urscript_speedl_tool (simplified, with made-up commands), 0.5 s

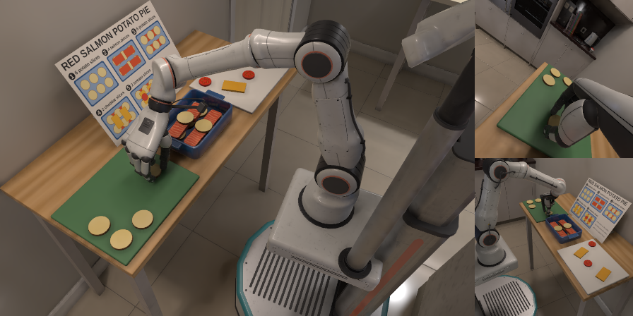R -210 874 660, 0 100 -1, -51 -1 -86, 15, tips 22 41 177, 22 93 178, 9 61 105, -14 57 94, -30 56 84. Base. Camera 909, 2 77 63, 100 -3 0

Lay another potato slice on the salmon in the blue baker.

speedl(in_tool([-0.192, 0.050, 0.001, 0.00, 0.00, 0.00]), a=5)
rq_move(228)
set_thumb([-0.002, 0.000, 0.000])
set_index([-0.001, -0.002, 0.000])
set_middle([0.000, 0.000, 0.000])
set_ring([0.000, 0.000, 0.000])
set_little([0.000, 0.000, 0.000])
set_base([0.000, 0.000, 0.000])
